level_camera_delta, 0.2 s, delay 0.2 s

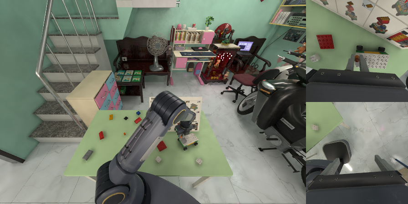R 503 490 -33, 0 100 1, 87 1 -50, 110. L 203 686 386, -1 100 -1, 93 1 36, 15. Base. Camera 1504, 0 68 74, 100 0 0

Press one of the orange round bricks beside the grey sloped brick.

R500500500 L504514502501497500492 B500500500
